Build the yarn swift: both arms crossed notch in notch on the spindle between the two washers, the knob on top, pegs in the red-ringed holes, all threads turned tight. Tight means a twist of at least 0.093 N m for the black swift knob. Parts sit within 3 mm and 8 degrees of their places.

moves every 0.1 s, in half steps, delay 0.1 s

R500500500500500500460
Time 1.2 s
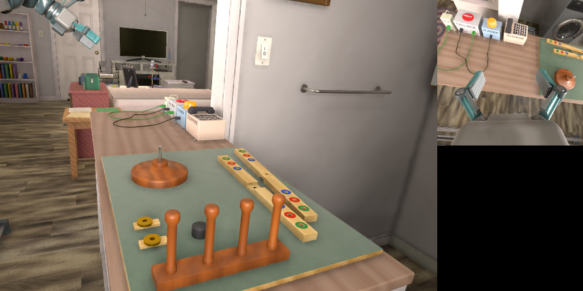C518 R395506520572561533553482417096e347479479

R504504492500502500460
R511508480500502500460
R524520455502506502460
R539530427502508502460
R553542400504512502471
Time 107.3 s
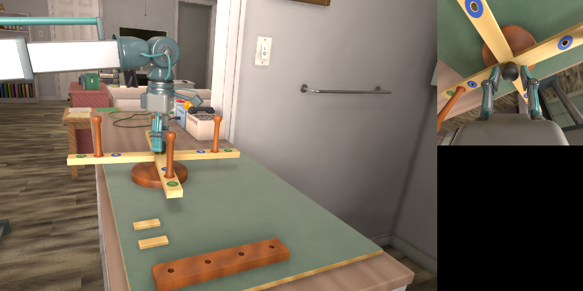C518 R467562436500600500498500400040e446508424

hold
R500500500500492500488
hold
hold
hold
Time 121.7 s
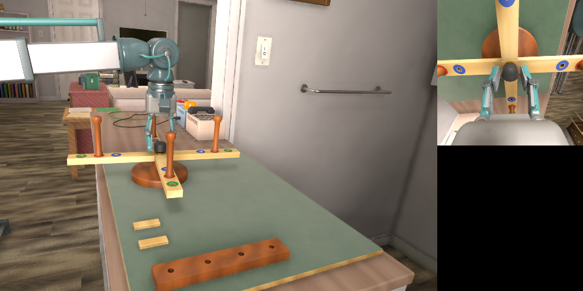C518 R467563436500600500409500459040e445509424

R500500500500346500500
R500500500500346500500
R500500500500348500500
R500500500500358500500
R500500500500396500500
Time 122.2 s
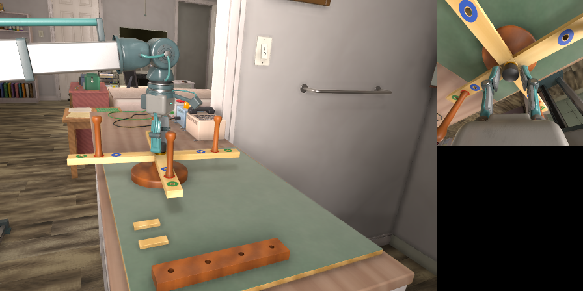C518 R467563436500600500489500401040e445509424

R500500500500440500500
hold
R500500500500492500488
hold
hold
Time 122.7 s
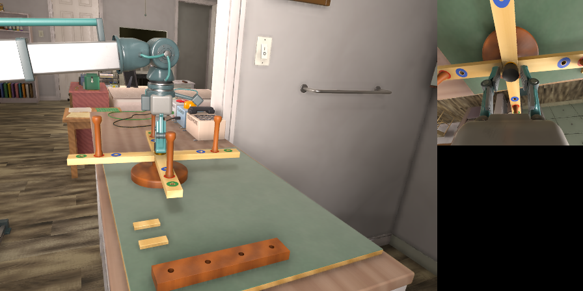C518 R467563436500600500525500403040e445509424

hold
hold
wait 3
R500500502500546500500
R500500502500592500500
R500500502500632500500
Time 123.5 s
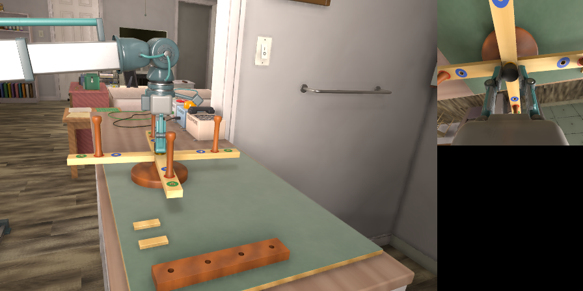C518 R467563436500600500521500402031e445509424

R500502502500648500500
R500502502500654500500
R500502502500654500500
R500502502500654500500
R500502502500654500500
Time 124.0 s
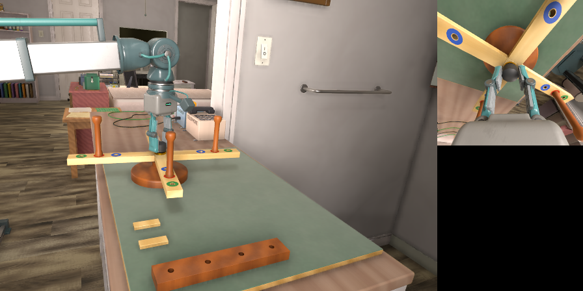C518 R467563436500600500433500425031e446509424

R500502502500656500500
R500502502500656500500
R500502502500656500500
R500502502500654500500
R500502502500654498500
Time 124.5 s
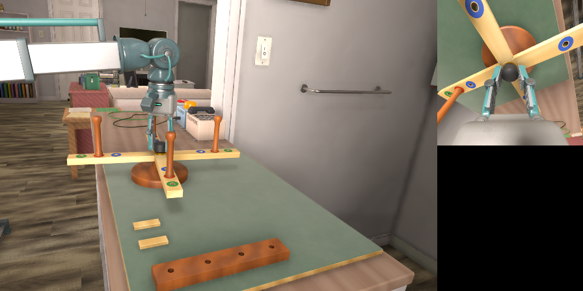C518 R467563436500600500402500520031e446509424

R500502502500654498500
R500502502500656498500
R500502502500656500500
R500502502500656500500
R500502502500654500500
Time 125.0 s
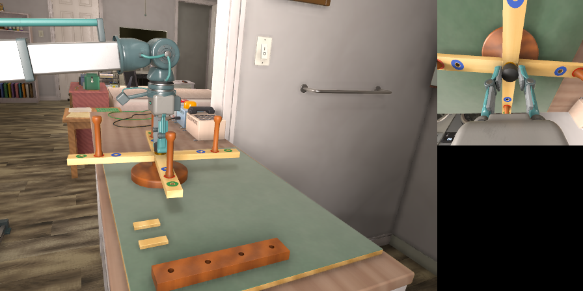C518 R467563436500600500468500595031e446509424

R500502502500654500500
R500502500500654500500
R500502500500656498500
R500502500500656498500
R500502500500654500500
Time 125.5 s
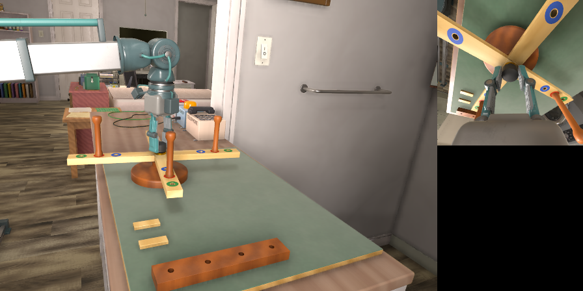C518 R467563436500600500566500575031e446509424

R500502500500654500500
R500502500500654500500
R500502500500654500500
R500502500500652500500
R500502500500642500509
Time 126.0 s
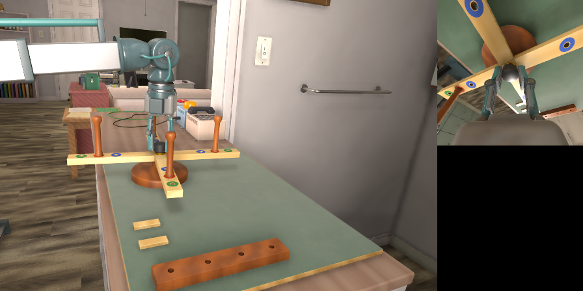C518 R467563436500600500598500481031e446509424

R500502500500604500500
hold
hold
hold
hold
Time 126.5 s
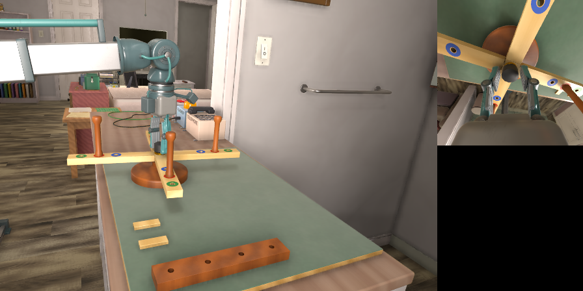C518 R467564436499600500566501425040e446509424

hold
R500498500500454500500
R500500500500408500500
R500500500500370500500
R500500500500354500500
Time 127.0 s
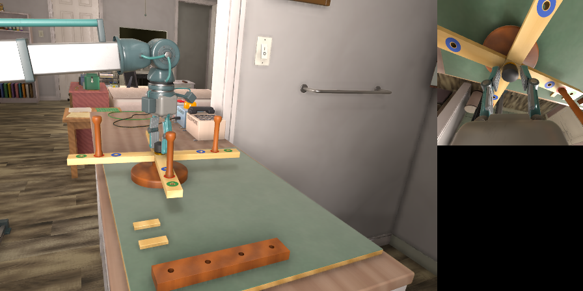C518 R467563436500600500578500437040e446509424

R500500500500348500500
R500500500500346500500
R500500500500346500500
R502500500500346500500
R502500500500348500500
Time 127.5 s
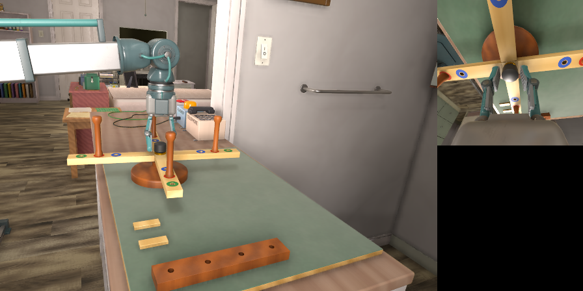C518 R467564436500600500594500533040e446509424

R502500500500348500500
R500500502500346500500
R500500502500346500500
R500500502500346502500
R500500500500346502500
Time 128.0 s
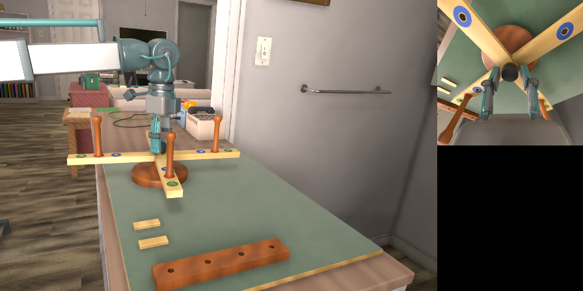C518 R468563436500600500519500598040e446509424

R500500500500346500500
R500500500500346500500
R500500500500346500500
R500500500500348500500
R498500500500348500500
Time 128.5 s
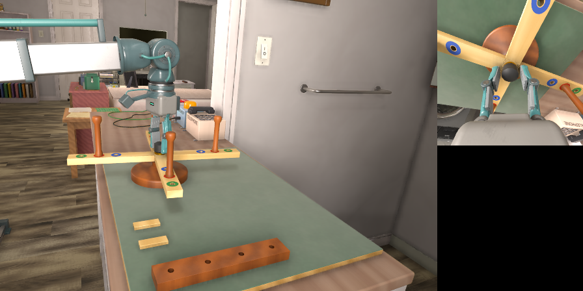C518 R468563436500600500425500566040e446509424

R498500500500346500500
R498500500500346500500
R500500500500346500500
R500500500500346500500
R500500500500346500500
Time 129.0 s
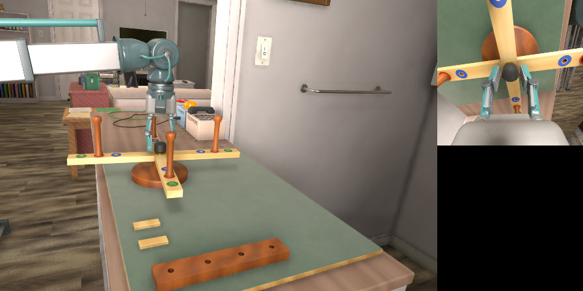C518 R467563436500600500405500468040e446509424

R500500500500346500500
R500500500500348500500
R500500500500350500500
R500500500500358500500
R500500500500396500500
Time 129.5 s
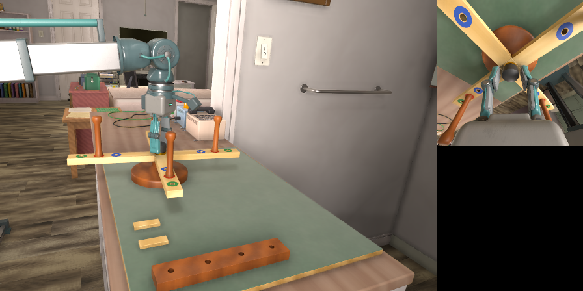C518 R467563436500600500479500402040e446509424

hold
hold
R500500500500492500488
hold
hold
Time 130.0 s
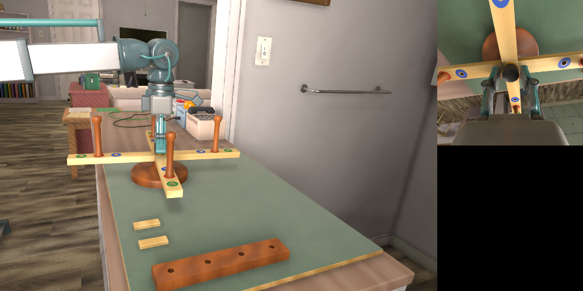C518 R467563436500600500524500403040e446509424

hold
hold
hold
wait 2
R500502502500548500500
R500502502500594500500
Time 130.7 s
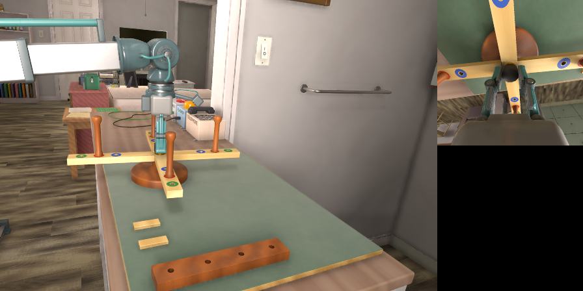C518 R467563436500600500525500403031e446509424

R500504502500632500500
R500504502500646500500
R500504502500652500500
R500504502500654500500
R500504502500656500500
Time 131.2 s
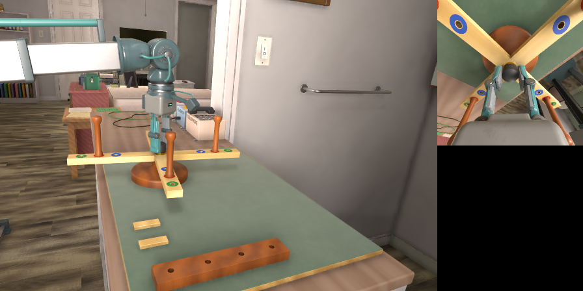C518 R467563436500600500450500413031e446509424

R500504502500656500500
R500504502500654500500
R500504502500654500500
R500504504500654500500
R500504502500656500500
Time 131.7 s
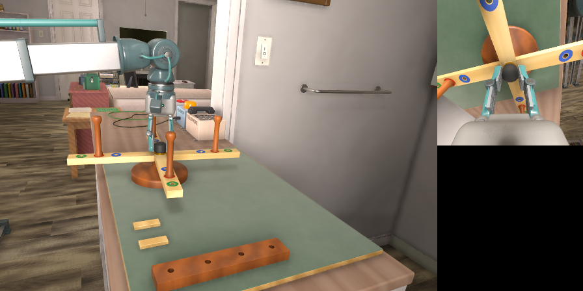C518 R467564436500600500400500500031e446509424

R502504502500656500500
R502504502500656500500
R502504502500654500500
R502504502500654498500
R502504502500654498500
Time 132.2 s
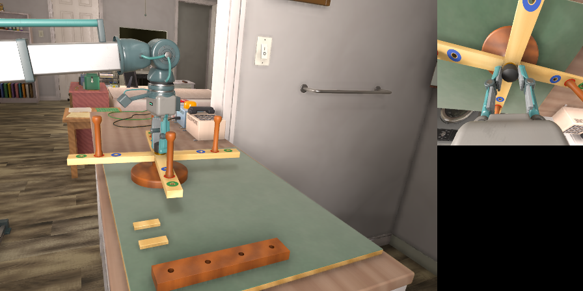C518 R467564436499600500450500586031e446509424

R502504502500654498500
R502504502500656500500
R502504502500656500500
R502504500500656500500
R502504500500654500500
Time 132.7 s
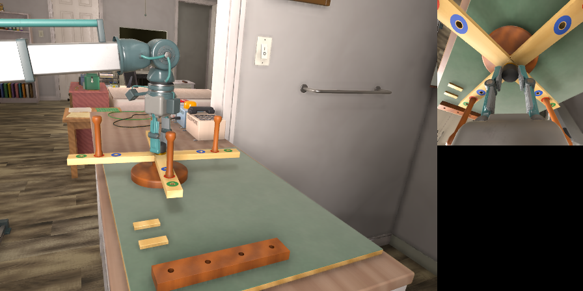C518 R467564436500600500549500587031e446509424

R500504500500654500500
R500504500500654500500
R500504500500656500500
R500504500500656500500
R500504498498654500507
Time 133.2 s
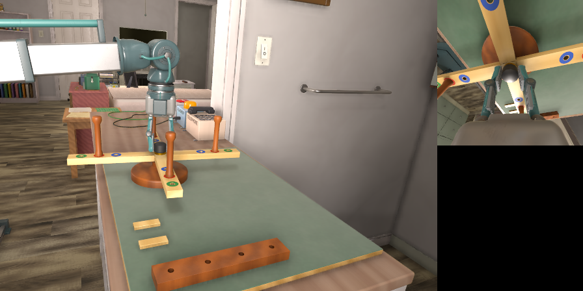C518 R467564436500600500600500502032e446509424

R500502498498644500500
R500502500498604500500
R500502500500562500500
hold
hold
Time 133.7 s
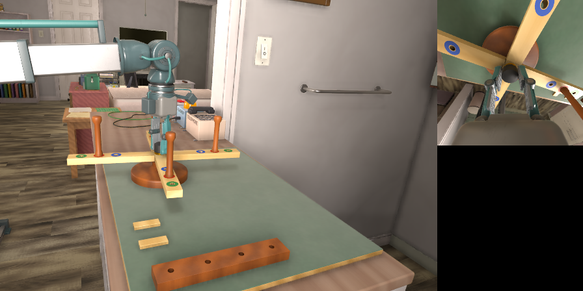C518 R467564436500600500568500427031e446510424

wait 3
R498500500500500500500
hold
hold
R500500500500500500512
hold
hold
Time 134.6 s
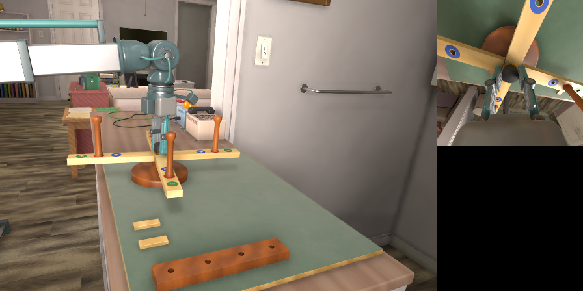C518 R468564436500600500565500424031e446510424

hold
hold
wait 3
R500490500
R500478500
R500456500
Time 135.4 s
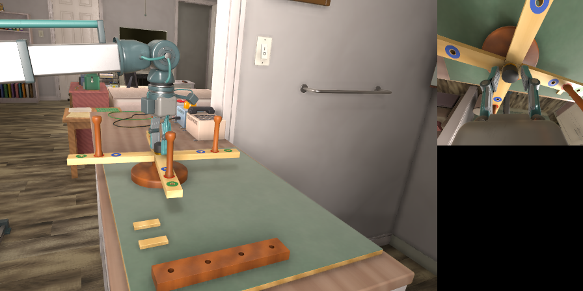C518 R467564436500600500565500424043e446509424

R498436498
R490414494
R480402489
R469402485
R465408483
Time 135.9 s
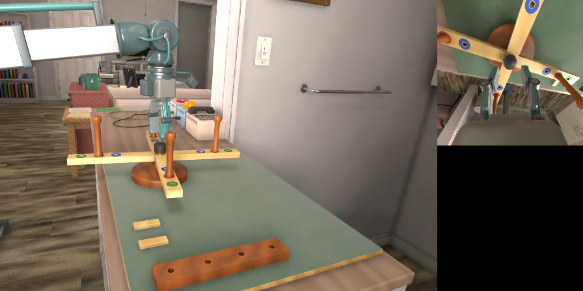C518 R466551435500600500565500424043e445498423

R469428485
R478448489
R488472492
hold
hold
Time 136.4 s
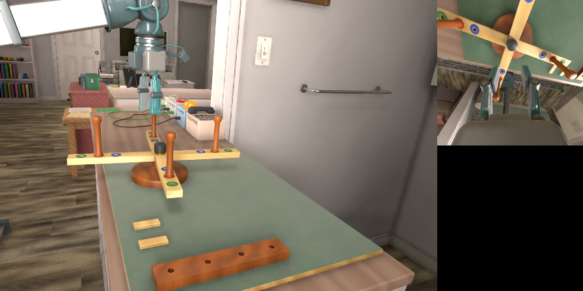C518 R461538433500600500565500424043e440487421

hold
hold
hold
hold
hold
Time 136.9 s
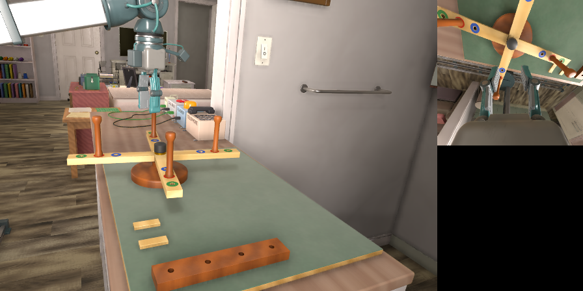C518 R461537432500600500565500424043e440486421

hold
hold
hold
hold
hold
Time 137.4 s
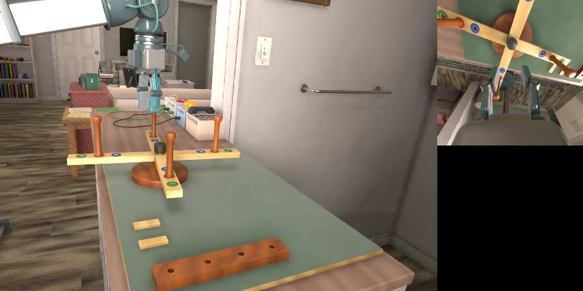C518 R461537432500600500565500424043e440486421

done
